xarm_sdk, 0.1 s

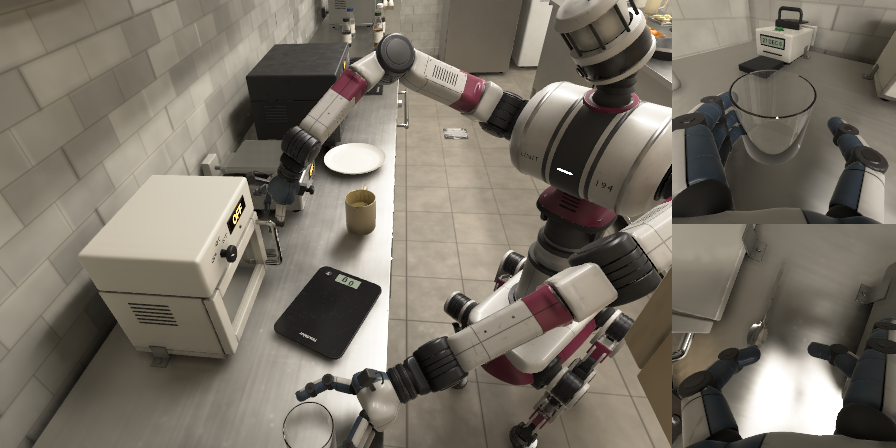R 715 -473 84, 40 -25 -88, -36 -93 11, 50, tips 0 -35 130, 23 99 132, 0 33 132, -23 99 132. L 918 29 50, 92 -30 -25, -31 -95 0, 104, tips 0 62 145, 23 -60 147, 0 -60 147, -23 -60 147. Camera 1037 310 718, -44 -64 -63, -79 60 -6
right.set_servo_cartesian([714.9, -472.7, 83.6, 173.2, -27.7, -17.9])
right.set_gripper_position(338)
right.move_thumb(0.0, -34.7, 130.4)
right.move_index(23.0, 99.5, 132.0)
right.move_middle(0.0, 33.1, 132.3)
right.move_ring(-23.0, 99.5, 132.0)
left.set_servo_cartesian([918.4, 29.1, 50.5, -179.8, -75.6, -18.4])
left.set_gripper_position(704)
left.move_thumb(0.0, 62.0, 144.7)
left.move_index(23.0, -60.4, 146.7)
left.move_middle(0.0, -60.2, 146.7)
left.move_ring(-23.0, -60.2, 146.7)

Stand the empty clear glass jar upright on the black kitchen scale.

right.set_servo_cartesian([714.7, -472.8, 83.8, 173.2, -27.7, -17.9])
right.set_gripper_position(339)
right.move_thumb(0.0, -35.0, 130.8)
right.move_index(23.0, 103.5, 128.0)
right.move_middle(0.0, 33.1, 131.5)
right.move_ring(-23.0, 103.5, 128.0)
left.set_servo_cartesian([918.0, 29.3, 51.0, -179.8, -75.7, -18.5])
left.set_gripper_position(707)
left.move_thumb(0.0, 62.1, 144.6)
left.move_index(23.0, -60.6, 146.7)
left.move_middle(0.0, -60.6, 146.7)
left.move_ring(-23.0, -60.6, 146.7)
